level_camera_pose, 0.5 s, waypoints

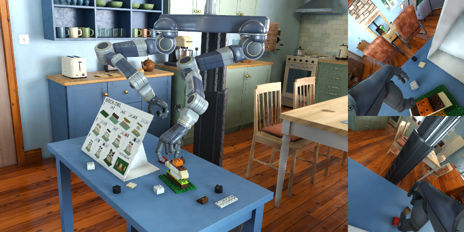R -66 454 1464, 0 100 0, 83 0 56, 26, tips 16 19 107, 16 76 108, 6 44 74, -10 40 66, -21 39 60. L -5 508 1161, 1 100 1, 86 -1 51, 47, tips 15 -16 124, 24 -77 125, 6 -77 125, -10 -40 63, -21 -39 58. Base. Camera 641, 1 28 96, 100 -3 0
R484614616500600500583500556026t500500500i500500500m500500500r500500500l500500500 L499627540501600501586499551047t500500500i500500500m500500500r500500500l500500500 B500500500

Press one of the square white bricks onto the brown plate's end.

R483614616500600500583500556026t500499500i499500500r500500499 L489643530500600500585500553046t500499500r500500503l500500501
